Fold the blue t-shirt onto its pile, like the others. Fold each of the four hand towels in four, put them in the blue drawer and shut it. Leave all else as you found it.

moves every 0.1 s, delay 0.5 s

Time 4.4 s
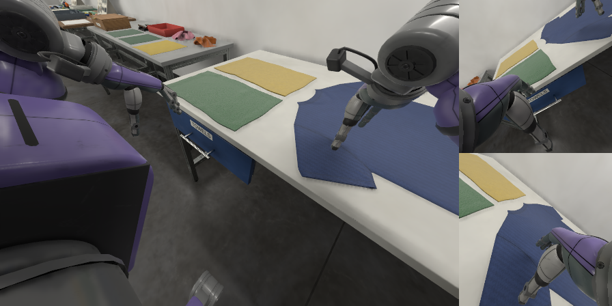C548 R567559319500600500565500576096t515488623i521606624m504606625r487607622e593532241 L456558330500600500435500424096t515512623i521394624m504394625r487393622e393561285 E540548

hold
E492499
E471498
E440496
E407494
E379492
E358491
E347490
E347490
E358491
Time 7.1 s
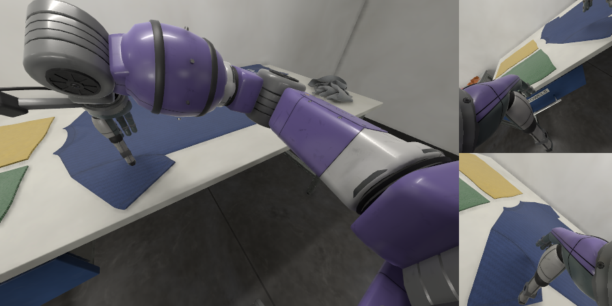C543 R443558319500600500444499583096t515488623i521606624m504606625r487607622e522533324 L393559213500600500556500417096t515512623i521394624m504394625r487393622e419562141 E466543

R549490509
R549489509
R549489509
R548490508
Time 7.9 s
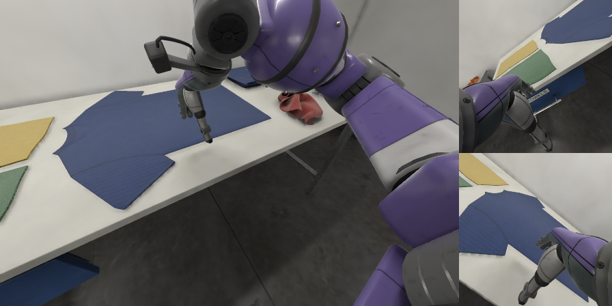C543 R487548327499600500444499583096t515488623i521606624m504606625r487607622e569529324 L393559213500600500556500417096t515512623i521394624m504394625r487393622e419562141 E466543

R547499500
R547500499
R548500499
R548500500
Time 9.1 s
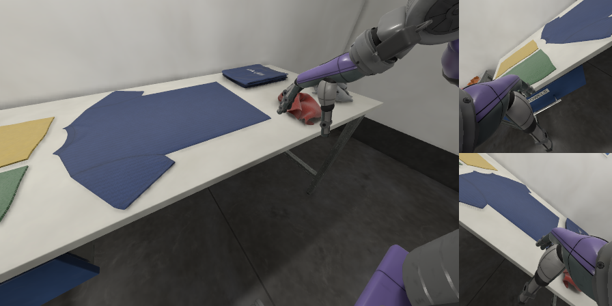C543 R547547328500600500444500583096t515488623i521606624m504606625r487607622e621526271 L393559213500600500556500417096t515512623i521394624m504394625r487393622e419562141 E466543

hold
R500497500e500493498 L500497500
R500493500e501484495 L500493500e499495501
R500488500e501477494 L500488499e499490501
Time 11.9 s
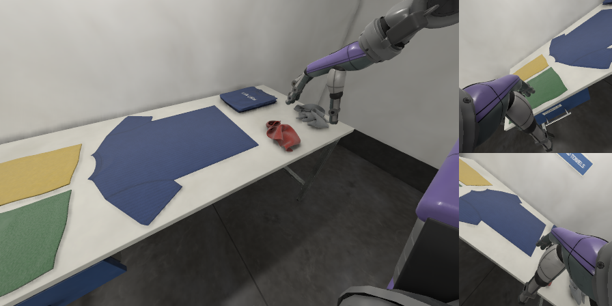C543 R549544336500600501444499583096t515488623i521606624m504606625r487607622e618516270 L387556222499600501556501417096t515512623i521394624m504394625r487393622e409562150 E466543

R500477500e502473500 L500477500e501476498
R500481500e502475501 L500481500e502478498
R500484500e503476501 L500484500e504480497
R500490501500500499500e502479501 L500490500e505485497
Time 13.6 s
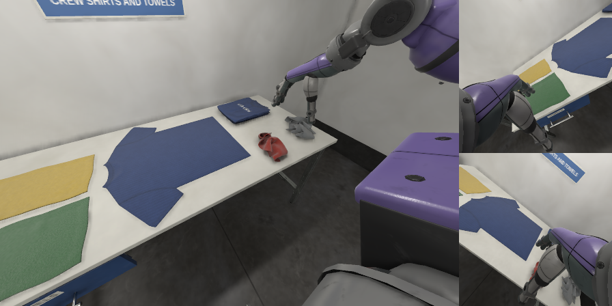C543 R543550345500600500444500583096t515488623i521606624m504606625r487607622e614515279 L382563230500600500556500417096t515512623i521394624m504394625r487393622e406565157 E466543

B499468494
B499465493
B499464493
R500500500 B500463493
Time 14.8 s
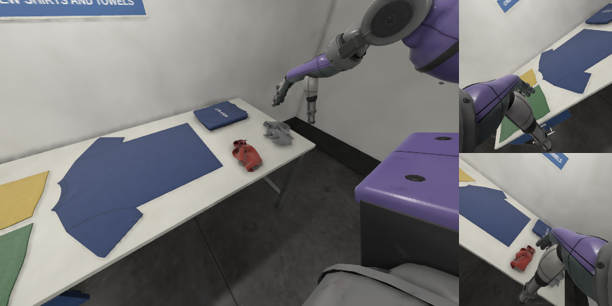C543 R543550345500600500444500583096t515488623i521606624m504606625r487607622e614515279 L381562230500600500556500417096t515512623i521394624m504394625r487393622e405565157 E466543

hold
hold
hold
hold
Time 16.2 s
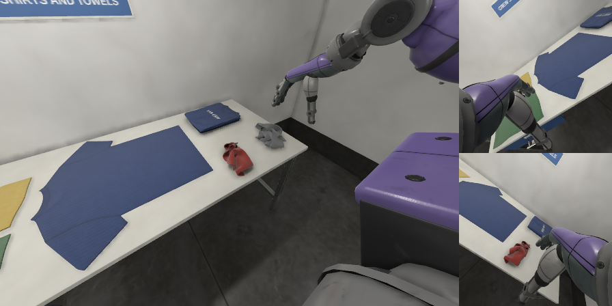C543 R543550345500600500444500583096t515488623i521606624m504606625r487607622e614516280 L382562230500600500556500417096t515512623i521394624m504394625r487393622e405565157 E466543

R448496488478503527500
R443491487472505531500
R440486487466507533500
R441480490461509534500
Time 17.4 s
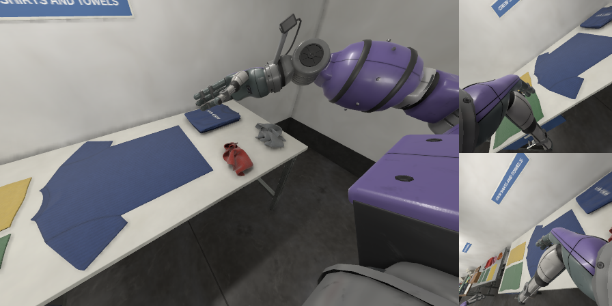C543 R483533335418501443449542575096t515488623i521606624m504606625r487607622e599535308 L382562230500600500556500417096t515512623i521394624m504394625r487393622e405565157 E466543

R502490559434515526500
R504501555433513527500e479504511
R503512545435512527500e480502511
R501520537434512529500e479502511
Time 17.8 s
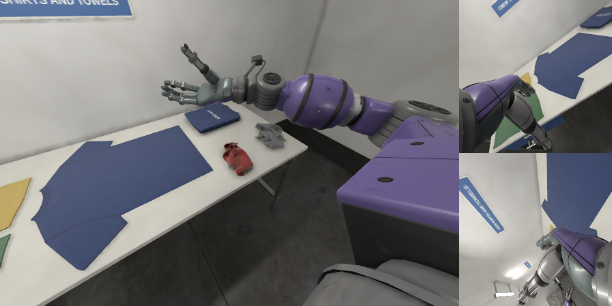C543 R469524354426433500434572522096t515488623i521606624m504606625r487607622e586547317 L382562230500600500556500417096t515512623i521394624m504394625r487393622e405565157 E466543

R497527524437511528500e478503510
R495528514439512527500e478501509
R493531505442512524500e478501508
R495532500445515521500e479500507
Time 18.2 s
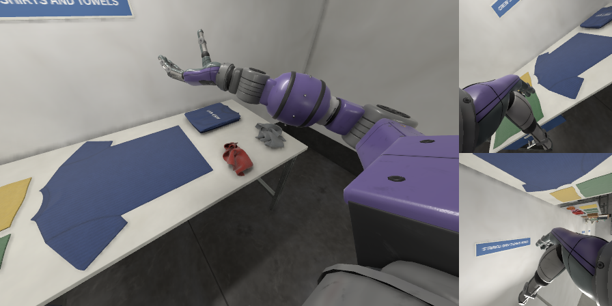C543 R471522382459449576411540478096t515488623i521606624m504606625r487607622e577549322 L381562230500600500556500417096t515512623i521394624m504394625r487393622e405565158 E466543

R500531499449520517500e479499507
R506529498455522512500e481498506
R508525495460522509500e483498505
R508520491465521507500e484498504
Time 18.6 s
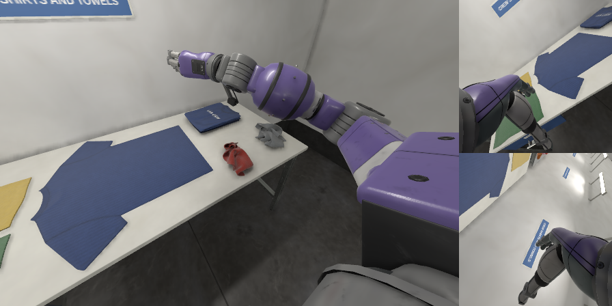C543 R470536391481522596403480485096t515488623i521606624m504606625r487607622e568550326 L382562230500600500556500417096t515512623i521394624m504394625r487393622e405565157 E466543

R506518488469520505500e485498504
R505514486473518503500
R505511486477516502500
R505508487481514501500
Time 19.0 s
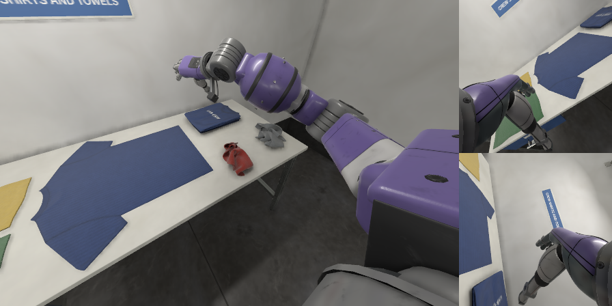C543 R471552389493578562413464534096t515488623i521606624m504606625r487607622e560550329 L382562230500600500556500417096t515512623i521394624m504394625r487393622e405565157 E466543

R504506488484511500500
R502504491488508500500
R501503493492506500500
R501502496495504500500
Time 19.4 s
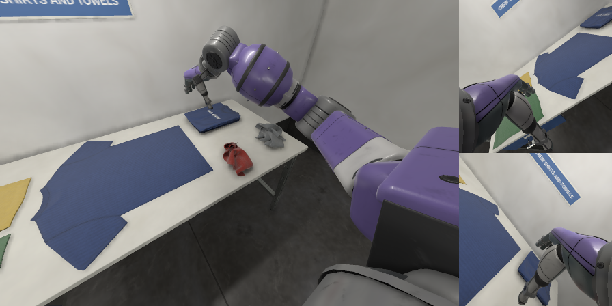C543 R474559384498596528428479566096t515488623i521606624m504606625r487607622e556549330 L382562230500600500556500417096t515512623i521394624m504394625r487393622e405565157 E466543

R501500498
hold
hold
hold
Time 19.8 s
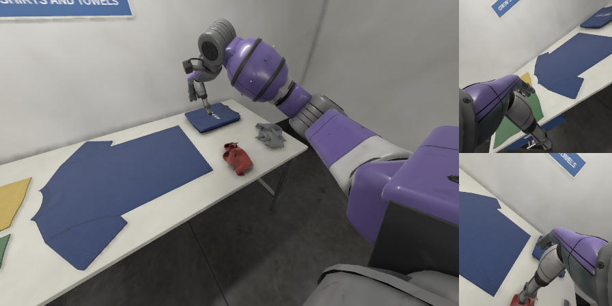C543 R475562377500600503442497581096t515488623i521606624m504606625r487607622e551548330 L382562230500600500556500417096t515512623i521394624m504394625r487393622e405565157 E466543

R500504501500500499500 L500503500
R500510501499500499500e497512502 L500509500e500508502
R499517500e495523503 L500515501499500499500e498516504
R499522500e495531505 L500519501e497522506
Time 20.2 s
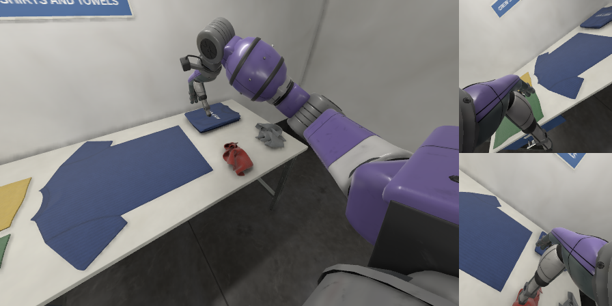C543 R476562376500600500444500583096t515488623i521606624m504606625r487607622e551548330 L382562230500600500556500417096t515512623i521394624m504394625r487393622e405565157 E466543

R499521500500500500500e496531505 L499521500e498525505
R500527500e496535505 L500527500e500529504
R500526500e497534504 L500527500e501530504
R500524500e497531503 L500524500e500527503
R500520500e497527503 L500520500e499523503
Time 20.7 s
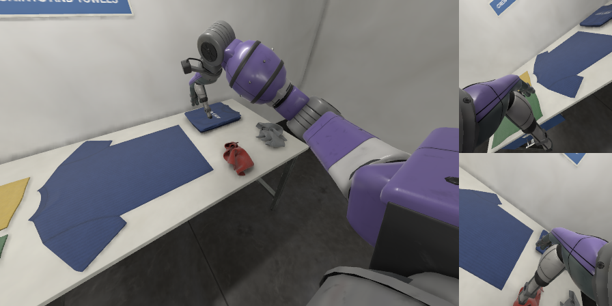C543 R477564375501600499444502583096t515488623i521606624m504606625r487607622e551550330 L383563229501600499556499417096t515512623i521394624m504394625r487393622e406566157 E466543

R500518500e497524503 L500518500e498520502
R500519500e498525503 L500520499e499521502
R500519500e498525503 L500520500e499522502
R501519499e498525502 L500520500e499522502
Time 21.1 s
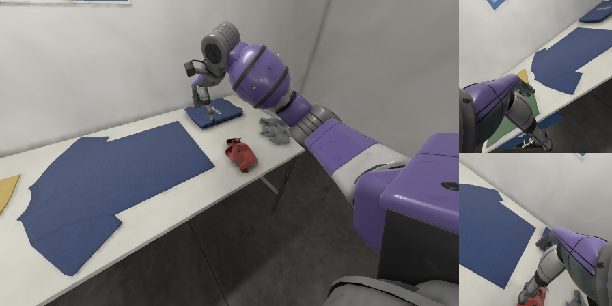C543 R480564370501600499444502583096t515488623i521606624m504606625r487607622e552556327 L386563224501600499556499417096t515512623i521394624m504394625r487393622e410569154 E466543

R500518500e498524502 L500519500e500521502
R500520500e498523502 L500520500e500521501
R500520500501500500500e499524502 L500520500e500522501
R500519500e498524501 L500520500e500521501
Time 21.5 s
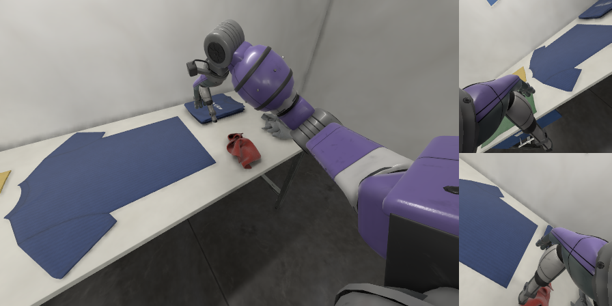C543 R481563368501600499444501583096t515488623i521606624m504606625r487607622e553557326 L387562222501600499556499417096t515512623i521394624m504394625r487393622e411568152 E466543

R500519500e498523501 L500520500e501521501
R500518500e498521502 L500519500e500520501
R500519500e498522502 L500519500e500521501
R500520500e498523501 L500520500e501521501
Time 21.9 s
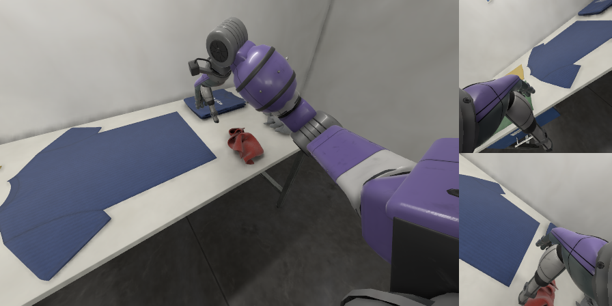C543 R483562366501600499444501583096t515488623i521606624m504606625r487607622e554558325 L389561220501600499556499417096t515512623i521394624m504394625r487393622e412568151 E466543

R499519500e498522501 L500519500e501520501
R500519500e498522501 L500519500e502521501
R500518500e498522501 L500519500e502520501
R500515500e497520502 L500516500501500501500e500518500
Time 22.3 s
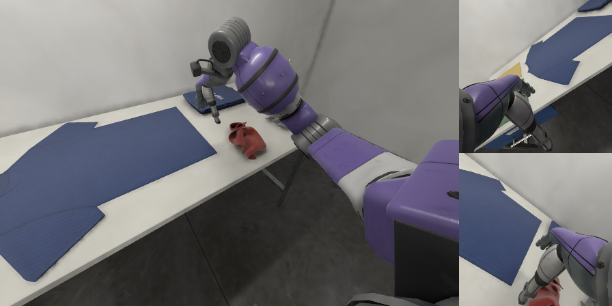C543 R484561364501600500444501583096t515488623i521606624m504606625r487607622e554559324 L390561218501600499556499417096t515512623i521394624m504394625r487393622e413569150 E466543

R500511500e495519503 L500511500e497515501
Re496512502 L500506500e497508501
R500501500500500501500 L500502500
hold
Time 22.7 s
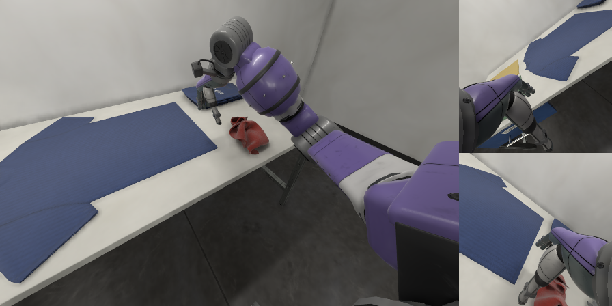C543 R485562363501600500444501583096t515488623i521606624m504606625r487607622e554560323 L391562217501600499556499417096t515512623i521394624m504394625r487393622e415569149 E466543

R500501500500500500500
R500502500
hold
E508501
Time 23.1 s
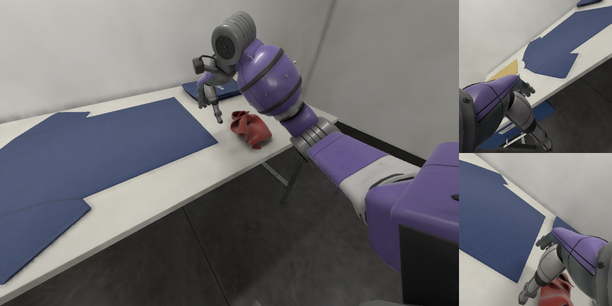C543 R486559362500600500444501583096t515488623i521606624m504606625r487607622e553559323 L392559216500600500556500417096t515512623i521394624m504394625r487393622e415567148 E466543

E532503
E565506
E595508
E608509
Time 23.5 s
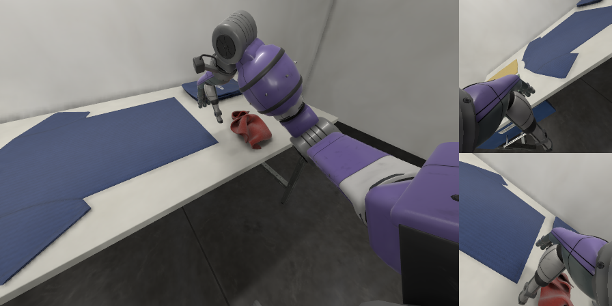C543 R486560362500600500444500583096t515488623i521606624m504606625r487607622e553559322 L392560216500600500556500417096t515512623i521394624m504394625r487393622e415567148 E466543

E602508
R500500500 E575506
hold
hold
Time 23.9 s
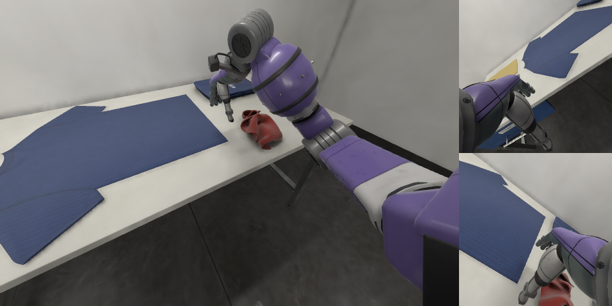C544 R507559363500600500458500591096t515488623i521606624m504606625r487607622e567559313 L391559233500600500542500409096t515512623i521394624m504394625r487393622e403567163 E475544

hold
hold
hold
hold
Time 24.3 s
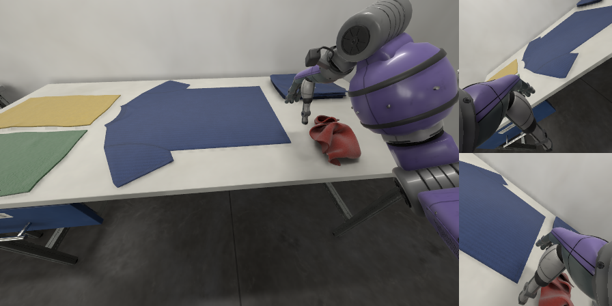C546 R558559350500600500497500600096t515488623i521606624m504606625r487607622e595558281 L401559276500600500504500400096t515512623i521394624m504394625r487393622e385566207 E498546

hold
R500506501t500505501i500495501m500495500r500495500 L508502511t500496501i500505501m500505500r500505500e494487498
R499511502t500507501i500493501m500492500r500492500 L515505523t500493501i500507501m500508500r500508500e489477502
R500514503t500511501i500488501m500488500r500488500 L519507528t500489501i500507501m500512500r500512500e488475509
R500513504t500513500i500488500m500488500r500488500 L519507528i500507500m500506500r500506500
R500513503t500512500i500488500m500488500r500488500 L519506528t500489500i500511500m500508500r500508500
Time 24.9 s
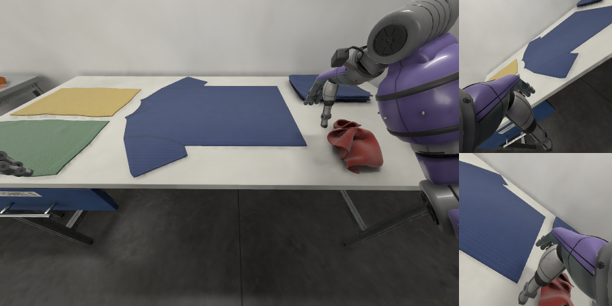C546 R562559348500600500500500600096t515488623i521606624m504606625r487607622e596558277 L403559280500600500500500400096t515512623i521394624m504394625r487393622e384566211 E500546

R499513503t500512500i500489500m500488500r500488500 L519506528t500494500i500511500m500507500r500507500
R499513502t500513500i500488500m500488500r500488500 L519506528t500490500i500511500m500512500r500512500
R499514502t500506500i500490500m500489500r500490500 L519506528i500511500m500512500r500512500
R500514502t500504500i500495500m500495500r500495500 L519508527t500489500i500510500m500512500r500512500
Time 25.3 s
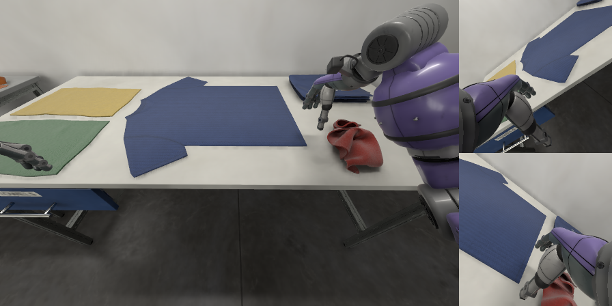C546 R562563349500600500500500600084t515497624i521595626m504596625r488597622e596561276 L409561289500600499500499400085t515503624i521402625m504404625r488403622e379556214 E500546

R500514501t500503500i500498500m500497500r500497500 L520511525t500491500i500505500m500505500r500505500
R500513501i500499500 L520516521t500496500i500503500m500504500r500504500
R500513501t500501500i500498500 L520520518t500497500
R500514502t500506499i500495499m500497499 L520523517i500503500
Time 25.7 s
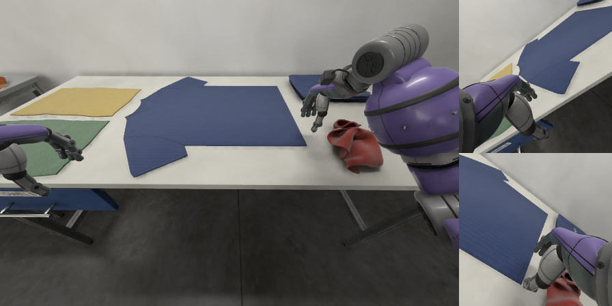C546 R562568350500600500500500600053t515513624i521580626m504581625r488581622e596563274 L417563301500600499500499400063t515493624i521415626m504414625r488414622e375542222 E500546

R500513502t500501500i500500499m500499500 L519523516t500493499i500505499m500503499
R500513501i500501500 L520524516t500499500i500500499m500501500
R500513501 L519523515i500498500m500499500
R500508501 L512515509m500499500
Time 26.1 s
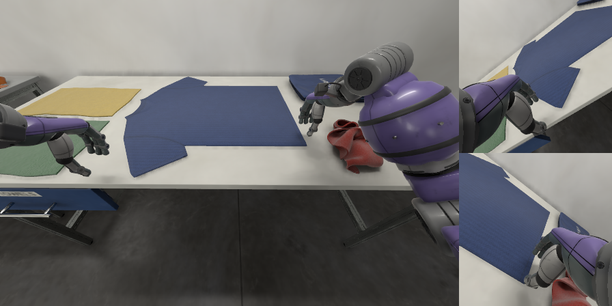C546 R562573350500600500500500600046t515516624i521577626m504577625r488577622e596565273 L424568310500600499500499400047t515484624i521423626m504422625r488422622e374529229 E500546

Lm500499500
L500500500
hold
R500501500
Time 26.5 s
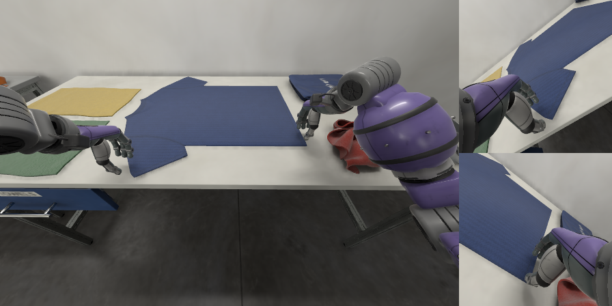C546 R562580351500600500500500600043t515518624i521576625m504576625r488577622e596568271 L433579318500600500500500400040t515481624i521426625m504425625r488423622e380512245 E500546

R500503502 L500502502
R500504504500500499500 L500504504
R500505505 L500506505
R500505505 L500506505e501502505
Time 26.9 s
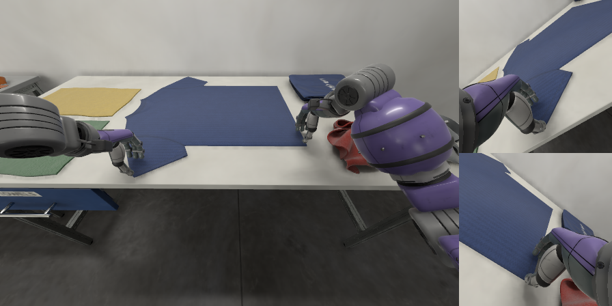C546 R562581351500600500500500600044t515517624i521576625m504576625r488577622e596569271 L435581319500600500500500400044t515482624i521423625m504424625r488423622e380511247 E500546

R500506505 L499505505e501502504
R500506504 L499505504e501501504
R500506502 L500506502e501500503
R500506501 L500506501e501502503
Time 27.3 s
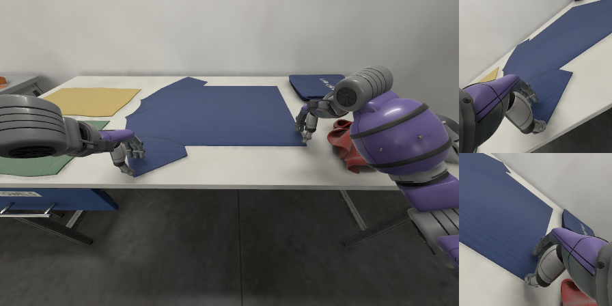C546 R562582352501600500500500600044t515517624i521576625m504576625r488577622e596569271 L435582320500600500500500400044t515482624i521423625m504424625r488423622e381511248 E500546

R500505500 L500505500
hold
hold
hold
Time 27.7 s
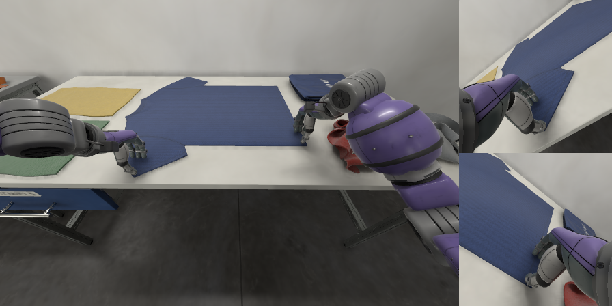C546 R562584354501600500500500600044t515517624i521576625m504576625r488577622e595569271 L435584322500600500500500400044t515482624i521423625m504424625r488423622e381511249 E500546

R500501500 L500501500
R500502500 L500502500
R500502500 L500502500
Rm500501500
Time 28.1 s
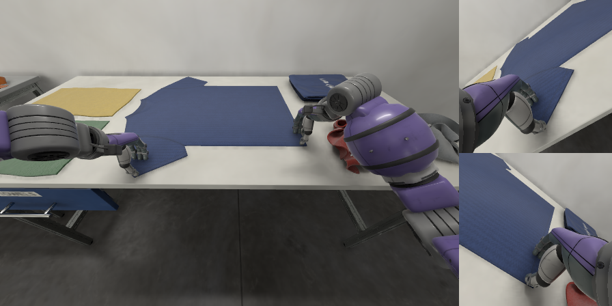C546 R562586354501600500500500600044t515517624i521576625m504576625r488577622e595570271 L435586322500600500500500400044t515482624i521423625m504424625r488423622e381512250 E500546

hold
hold
Rt500503500i500499500m500499500r500495500 Lt500498500i500501500r500504500
Rt500509499i500495500m500498500r500494500 Lt500492499i500504500m500502500r500506500
Rt501515498i500492499m500496500 Lt501486498i500507499m500504500
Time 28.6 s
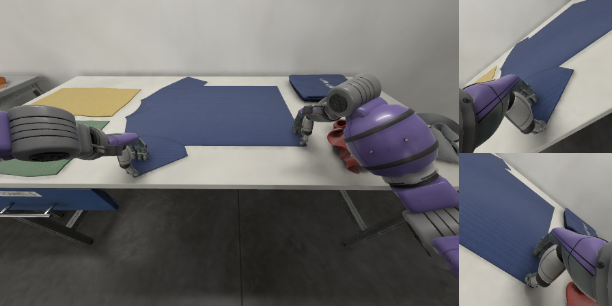C546 R562587354501600500500500600044t515517624i521576625m504576625r488577622e595570271 L435586322500600500500500400044t515482624i521424625m504424625r488423622e382512250 E500546

Rt501514497i500491498m500495499r500496500 Lt501485497i500508499m500504499
Rt501513497i500491498m500494499r500496500 Lt501484496i500510498m500506499r500503500
R500501500t500506499r500495500 Lt500492498i500507499m500505499r500504500
Ri500497500m500496500 Lt500495499i500505499m500505500r500504500
Rr500496500 Lt500500501i500503500r500504500
Rt500503500i500497500m500496500 Lt500498500i500503500m500503500r500503500
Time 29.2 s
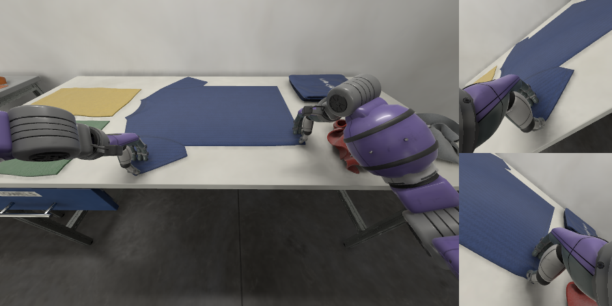C546 R562587354501600500500500600026t516530623i521569624m504573625r488571622e595570271 L435587322500600500500500400028t516471623i521429625m504427625r488429622e382512250 E500546

Rt500502500r500497500 Lm500503500r500503500
R500501500t500508498i500494499m500495499 Lt500495499i500505500m500504500r500503500
Rm500495499r500497500 L500501500i500504499r500503500
Rt501510496i500493498m500494499r500497500 Lt501490497i500508498m500505499r500503500
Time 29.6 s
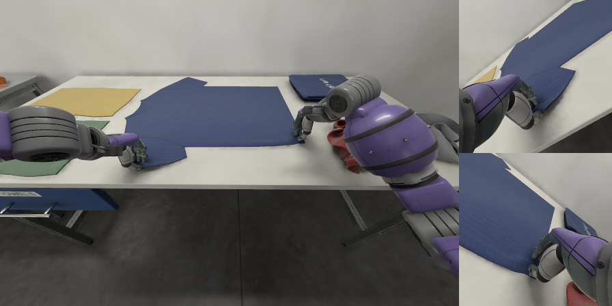C546 R562587354501600500500500600016t516536622i521564624m504568624r488566622e595570271 L435587322500600500500500400013t516462621i521436624m504432624r488433622e382512250 E500546

Rt501507497i500495499r500497500 Lm500505499r500503500
Rt501509497i499494499m500495500 Lt501491497i500507498m500505499
Rt501510496i499493498m500496499r500498500 Lt501490496i499508498m500504499r500502500
Rt501514494i499490497m500495499r500498500 Lt501487495i499510497m500504499r500502500
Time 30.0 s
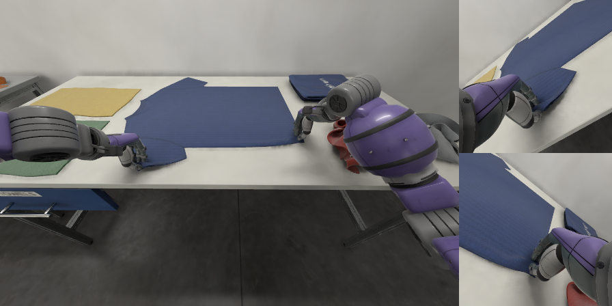C546 R562587354501600500500500600007t516540621i521560623m504565624r488563622e595570271 L435587322500600500500500400008t516460621i521439624m504435624r488437622e382512250 E500546

Rt502515493i500489496m500495498r500497500 Lt502485493i499512496m500505498r500502500
Rt502516493i500488496m500495499 Lt502482492i499513495m500506498r500503500
Rt502518492i500486495m500495498r500498500 Lt502481490i499515494m500506498
Rm500495498r500498500 Lt502480490
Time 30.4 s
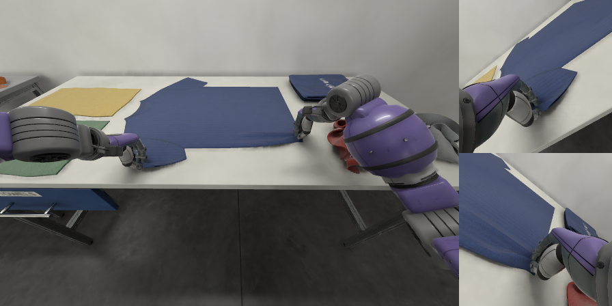C546 R562587354501600500500500600000t516544620i520558623m504559624r488560622e595570271 L435587322500600500500500400001t516457621i521441624m504440624r488440622e382512250 E500546

Rt502518491i499484494m500494498r500498500 Li500516494m501506498r500501500
Rt502518491r500498500 Lt503480490r500501500
R500502500m501495499r500498500 Lt503479490i500517494
Rt502519491i498483493m501494498r500498500 Lm500506498r500501500
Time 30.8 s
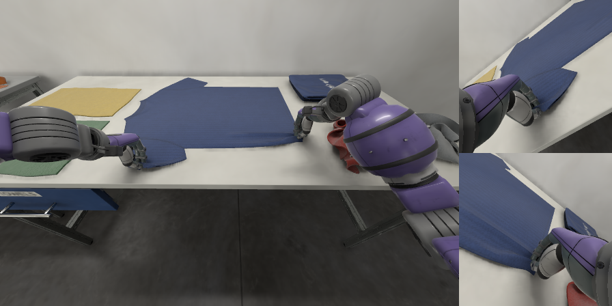C546 R562587354501600500500500600000t516546620i521557624m504557623r488557622e595570271 L435587322500600500500500400000t516456621i520441624m504442623r488443622e382512250 E500546

Rr500498500 Lr500501500
Lt502478489i499518493m500507498r500502500
Rt502520490i498482493m500494497r500499500
Rm500493497r500499500 Lt502477489
Li499519492m500507497r500501500
Ri497482492r500499500 Lt503476488r500501500
Rt503520490i497482492m501492497r500498500
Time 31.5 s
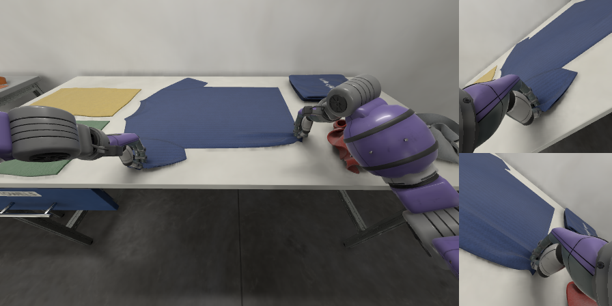C546 R562587354501600500500500600000t516547621i522557625m504555624r488553622e595570271 L435587322500600500500500400000t516456621i521441625m504444624r488446622e382512250 E500546

Lm501507497r500501500
Ri500482492
Rt504520489i499481492 Lt504476488
R500501500m500491496r500499500 L499500500
R500498499i495490496 L499497499
